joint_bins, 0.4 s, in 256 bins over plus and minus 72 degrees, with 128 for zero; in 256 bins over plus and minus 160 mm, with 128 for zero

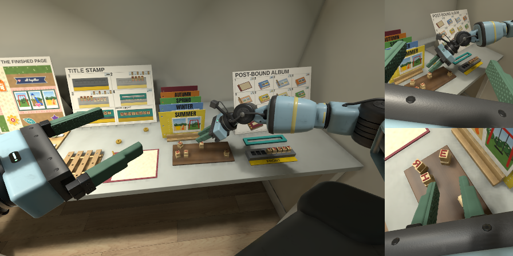R joints 108 64 -99 97 -72 30 -29, 592 -285 888, 48 56 -68, 74 -67 -2, 29. L joints 65 15 -25 137 -122 67 1, 419 -11 1161, 38 -92 -7, -92 -37 -9, 110. Torso joints 411. Base. Camera 187 -39 1328, 68 -35 -64, -46 -89 0

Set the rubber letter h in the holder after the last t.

117 119 138 121 144 135 98 67 128 128 128 128 128 128 128 255 128 128 128 128
